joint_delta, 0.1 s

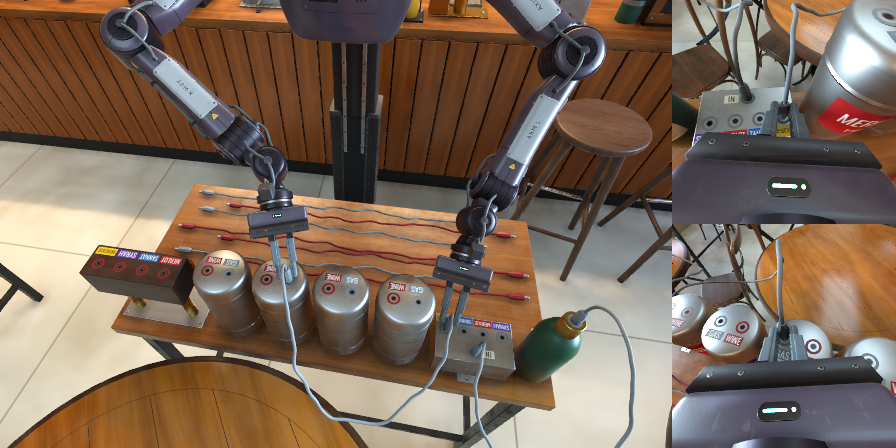R joints 66 34 -104 94 -1 -41 91, 607 -25 238, 76 29 -57, 36 -93 0, 15. L joints 36 54 -85 78 15 -14 75, 586 303 112, 80 -14 -58, -17 -98 0, 15. Torso joints 912. Base. Camera 966 160 859, -61 -14 -78, -19 98 -3

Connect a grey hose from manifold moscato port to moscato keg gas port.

R493493495485512507494492 L495486500478505509500485 B500500500
